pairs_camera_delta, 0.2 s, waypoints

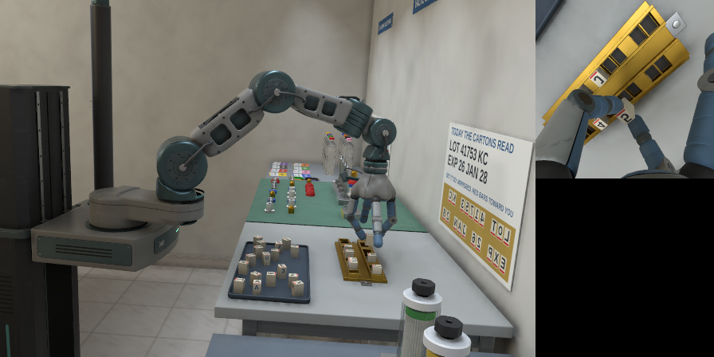R 261 142 1240, -5 99 16, 100 6 -4, 17, tips 0 -17 157, 118 0 143, 0 19 158, -121 0 141. Base. Camera 437, 5 -98 -19

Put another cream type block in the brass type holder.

position x=-1 y=+15 z=+2 rotation rx=+0.5 ry=-0.9 rz=-0.4 grip=-15 thumb thumb_x=+0 thumb_y=+2 thumb_z=-1 index index_x=+0 index_y=+0 index_z=+0 middle middle_x=+0 middle_y=-3 middle_z=-2 ring ring_x=-1 ring_y=+0 ring_z=+0 | base forward=+0 left=+0 turn_left=+0.0
